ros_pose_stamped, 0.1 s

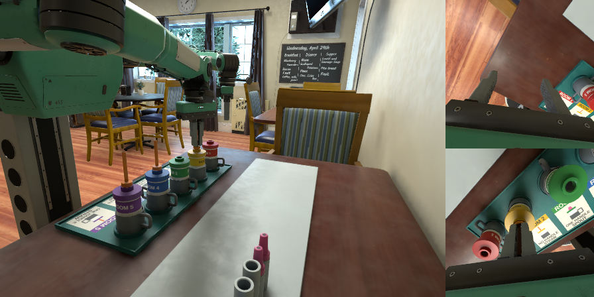R 447 111 129, 0 1 -100, -53 -85 -1, 7. L 416 432 160, 0 0 -100, 38 -93 0, 72. Base. Camera 791 -539 326, -36 89 -28, 93 38 2
right_pose: {position: {x: 0.4465, y: 0.1110, z: 0.1289}, orientation: {x: -0.962, y: 0.274, z: 0.003, w: 0.005}}
right_gripper: {position: 0.0065}
left_pose: {position: {x: 0.4163, y: 0.4322, z: 0.1601}, orientation: {x: 0.981, y: 0.192, z: 0.001, w: 0.000}}
left_gripper: {position: 0.0721}
base: {forward: 0.0000, left: 0.0000, turn_left: 0.000}

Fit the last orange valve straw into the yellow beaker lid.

right_pose: {position: {x: 0.4468, y: 0.1110, z: 0.1260}, orientation: {x: -0.962, y: 0.274, z: 0.000, w: 0.001}}
right_gripper: {position: 0.0215}
left_pose: {position: {x: 0.4186, y: 0.4328, z: 0.1595}, orientation: {x: 0.981, y: 0.192, z: 0.000, w: 0.001}}
